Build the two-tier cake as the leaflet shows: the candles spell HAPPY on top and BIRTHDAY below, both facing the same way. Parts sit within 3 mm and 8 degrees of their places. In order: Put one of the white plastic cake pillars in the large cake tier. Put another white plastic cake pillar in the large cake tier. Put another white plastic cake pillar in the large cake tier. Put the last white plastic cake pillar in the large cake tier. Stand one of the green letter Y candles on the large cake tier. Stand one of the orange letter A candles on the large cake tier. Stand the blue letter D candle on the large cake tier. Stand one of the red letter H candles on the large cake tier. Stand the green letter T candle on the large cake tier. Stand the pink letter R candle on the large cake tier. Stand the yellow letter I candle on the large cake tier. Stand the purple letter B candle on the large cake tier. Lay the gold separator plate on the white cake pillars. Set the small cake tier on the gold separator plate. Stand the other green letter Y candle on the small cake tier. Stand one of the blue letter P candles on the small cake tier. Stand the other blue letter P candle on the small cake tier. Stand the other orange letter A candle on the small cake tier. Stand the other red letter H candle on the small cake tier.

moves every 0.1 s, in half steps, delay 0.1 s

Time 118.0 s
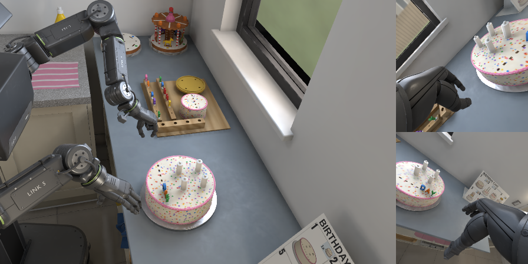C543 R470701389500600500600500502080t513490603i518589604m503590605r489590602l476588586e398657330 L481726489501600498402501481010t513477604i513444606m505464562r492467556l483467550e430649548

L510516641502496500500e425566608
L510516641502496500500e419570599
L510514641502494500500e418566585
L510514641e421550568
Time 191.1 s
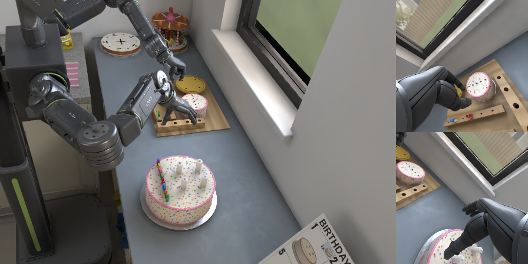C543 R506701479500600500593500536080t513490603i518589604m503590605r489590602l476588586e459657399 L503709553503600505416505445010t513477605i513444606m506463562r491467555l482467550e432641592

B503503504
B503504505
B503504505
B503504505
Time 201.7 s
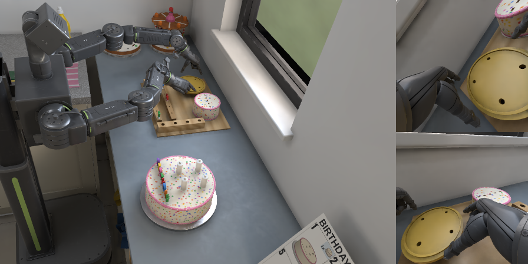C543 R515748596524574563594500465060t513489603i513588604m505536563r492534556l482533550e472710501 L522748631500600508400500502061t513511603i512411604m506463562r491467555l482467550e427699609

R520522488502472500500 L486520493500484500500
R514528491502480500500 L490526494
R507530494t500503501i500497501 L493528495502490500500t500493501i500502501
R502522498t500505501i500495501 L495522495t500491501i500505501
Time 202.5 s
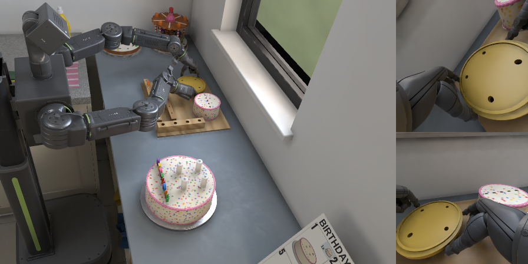C543 R518754596514573567598500480050t513495605i513579607m505536563r492534556l482533550e475715497 L520754630500600508400500494049t512501604i512416605m506463562r491467555l482467550e424699611

Rt500501500 L498498492t501495501i500505501
Rt501502501i500499500m500500499r500500499l500500499 Lt502494501m500500498r500499498l500500498
Rm500500497r500500498l500500498 Li501503502m500500497r500500498
Rt502504501i500494501r500500497 Lr500500497
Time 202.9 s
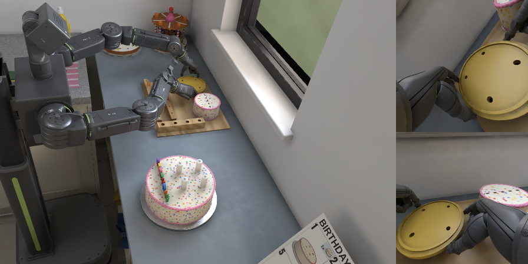C543 R518754596514573567598500480050t511497605i512583606m505536562r492534555l482533550e474715497 L520754629500600508400500494046t511499604i511418605m506463561r491466554l482467549e425699611

Rm500500497l501500498 Lt502496500i502505501m500500497r500500498l500500498
Rm500500498r500500498l501500498
Rm500500498r500501498
hold
Li501504501r500499499l500499499
hold
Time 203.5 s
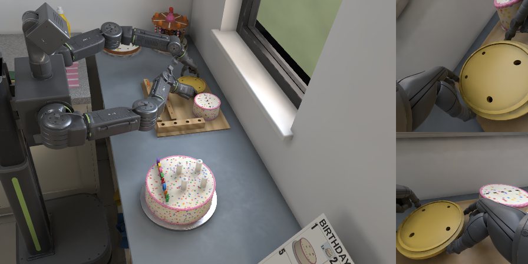C543 R518754596514573567598500480049t511497605i512582606m505536558r492534551l482533547e474715497 L520754629500600508400500494045t511498604i512418605m506463558r492466551l482466546e425699611

hold
R498486498 L497486495
R498472498 L497472495
R498454498 L497452495
R497442497 L497440495
R497440497 L497438495
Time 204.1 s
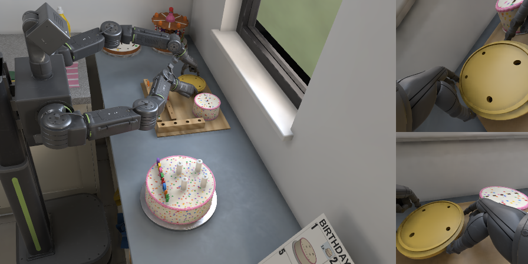C543 R518750596514573567598500480049t511497605i511582606m505536558r492534551l482533547e475712497 L520750629500600508400500494045t511498604i512418605m506463558r492465551l482466546e424697611

R498446498e500468502 L497446495
R498464498e499478504 L497464495
hold
hold
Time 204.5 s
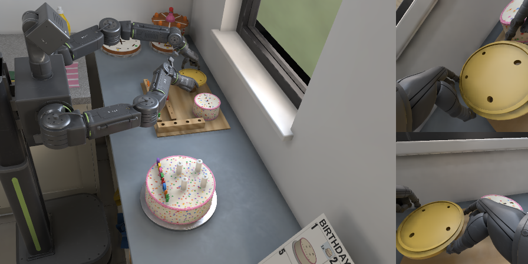C543 R518742596514573567598500480049t511497605i512582606m505536558r492534551l482533547e476708496 L520742629500600508400500494045t511498604i512419605m506463558r492465551l482466546e424694611

hold
hold
R500494498 L497496495
R500486498e497490505 L497486495e505492495
R498470498e497476505 L497470495e505476495
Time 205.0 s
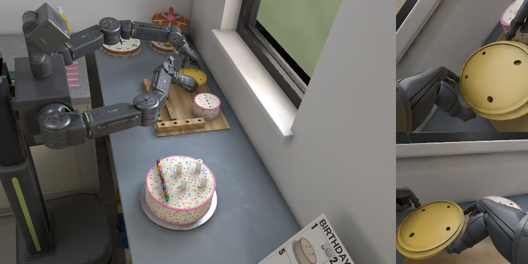C543 R518742596513573567598500480049t511497605i512582606m505536558r492534551l482533547e476707496 L520741629500600508400500494045t511498604i512419605m506463558r492465551l482466546e424693611

R498452498e497460505 L499452494e505462495
R498438498e497448505 L499438494e505450495
R498436498e497444505 L499436494e505446495
R498442498e495444505 L497444495e505446497
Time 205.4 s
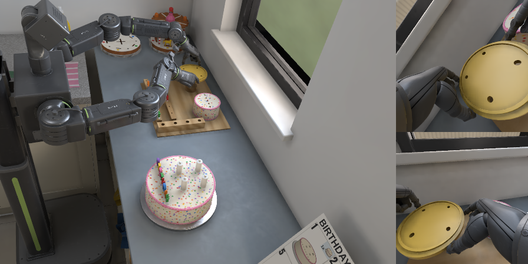C543 R518734596513573567598500480049t511497605i512582606m505536558r492534551l482533547e476700496 L520734629500600508400500494044t511498604i512419605m506463558r492465551l482466546e424685611

R498458498e497458505 L497460495e505458497
hold
hold
hold
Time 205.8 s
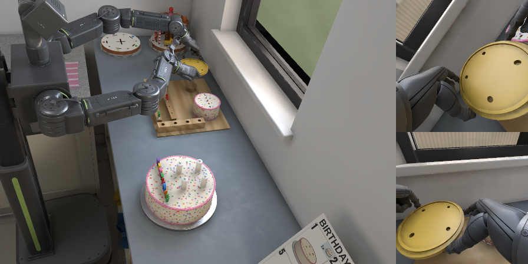C543 R518728596514573567598500480049t511497605i512582606m505536558r492534551l482533547e476694496 L520728629500600508400500494044t511498604i512419605m506463558r492465551l482466546e424680611

hold
hold
B500500499
B497495494
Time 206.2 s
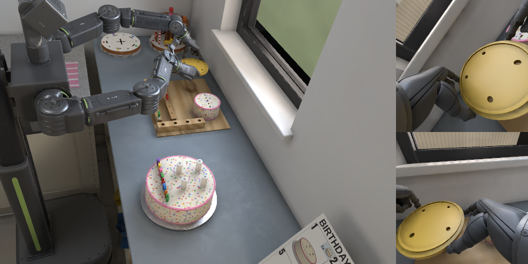C543 R518728596514573567598500480049t511497605i512582606m505536558r492534551l482533547e476694496 L520728629500600508400500494044t511498604i512419605m506463558r492465551l482466546e424680611

B491485485
B484473475
R499492484 B478463465
B473456457
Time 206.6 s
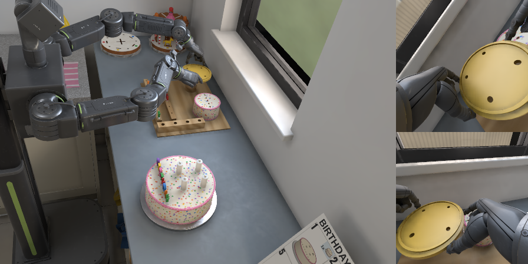C543 R523728574518573565596500473049t511497605i512582606m505536558r492534551l482533547e473694476 L527728607500600508400500501044t511498604i512419605m506463558r492465551l482466546e429679596

B470451452
B468448450
B468448450
B469451452
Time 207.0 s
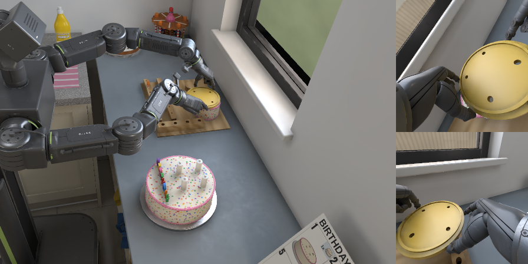C543 R526728525528573562591500459049t511497605i512582606m505536558r492534551l482533547e463694437 L536728557501600508401500516044t511498604i512419605m506463558r492465551l482466546e437679561

L495498497 B473457457
B478464465
B484473474
B491485485
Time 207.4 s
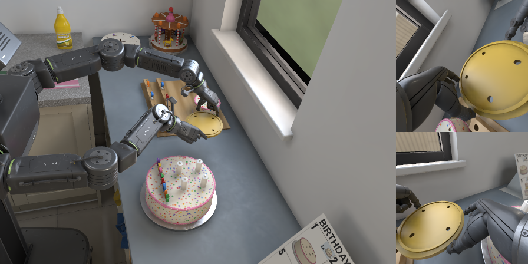C543 R524727488535573559586500449049t511497605i512582606m505536558r492534551l482533547e451694409 L537727519502600509404500527044t511498604i512419605m506463558r492465551l482466546e440680535

hold
hold
hold
hold
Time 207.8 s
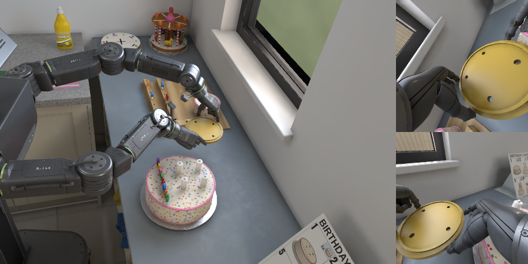C543 R524728488535574558586500449049t511497605i512582606m505536558r492534551l482533547e450694407 L537728518502600508404500528044t511498604i512419605m506463558r492465551l482466546e440680533

hold
hold
hold
hold
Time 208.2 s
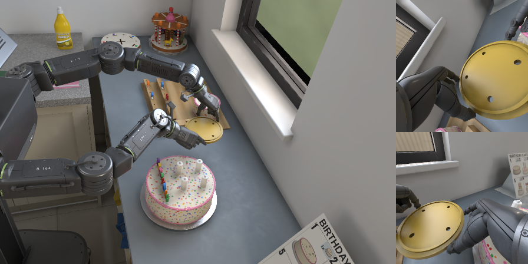C543 R524728487535573558586500448049t511497605i512582606m505536558r492534551l482533547e450694407 L537728517503600508404500528044t511498604i512419605m506463558r492465551l482466546e440680533

hold
hold
hold
R497486495 L495484495
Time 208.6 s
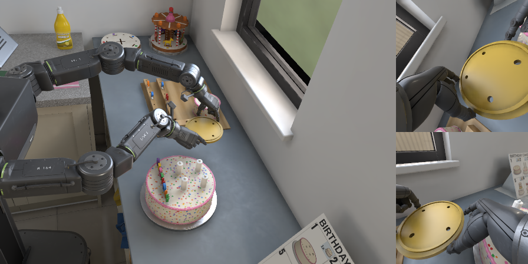C543 R524728487535573558586500448049t511497605i512582606m505536558r492534551l482533547e450694407 L537728518502600508404500528044t511498604i512419605m506463558r492465551l482466546e440680533

R496474489500498500500 L494474489500498500500
R493466469500496500500 L487466470500496500500t502496501i501505501
R492464444500492500500 L480464447500492500500
R491468418500488500500 L473468424500488500500
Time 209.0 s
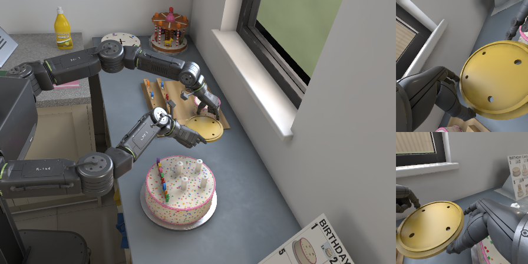C543 R524724483534573559587500450049t511497605i512581606m505536558r492534551l482533547e451692402 L536724514502600508403500526043t511497605i512420606m506463558r492465551l482466546e439677533

R489474402500484500500e504490387 L470474406500486500500
R487480394500484500500e499488382 L468480398500484500500
R487484392500484500500e491490383 L467482397500484500500e507462466
R487484392500482500500e483494385 L467484397500482500500e507460458
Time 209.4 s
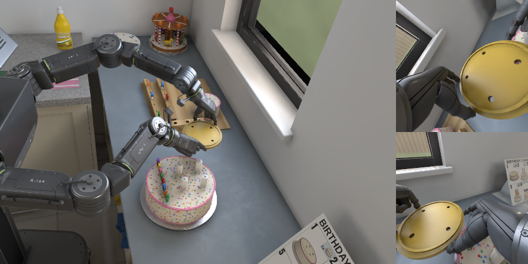C543 R522720467529573561591500458049t511497605i512581606m505536558r492534551l482533547e452690383 L532720499502600508401500517042t511496605i512420606m506463558r492465551l482466546e439670531

R487484392500482500500e476496389 L465484397500482500500e510462451
R487484390500482500500e471496394 L465484395500484500500e511466446
R487484390500482500500e466492399 L465482395500484500500
R487484392500482500500 L467482395500484500500
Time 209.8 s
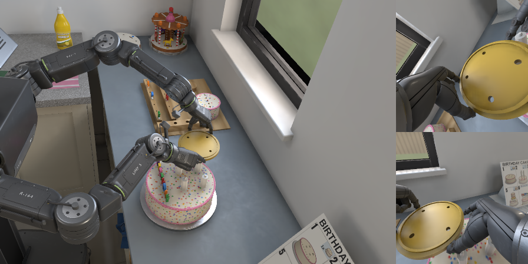C543 R520718449523573564594499467049t511497605i512581606m505536558r492534551l482533547e447689364 L526718482501600508400500507042t511496605i512420606m506463558r492465551l482466546e440664523

R488486396500484500500 L468488398500484500500
R488500408500486500500 L472502410500486500500
R490518424500488500500 L476518425500488500500
R494530452 L483530450
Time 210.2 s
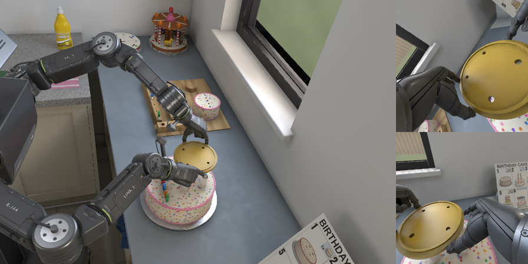C543 R518718433518573566597499475049t511497605i512581606m505536558r492534551l482533547e441690351 L522718467500600509400500499042t511496605i512421606m506463558r492465551l482466546e442661513

R495534475500494502500 L490532473
R496524493 L494524491
hold
hold
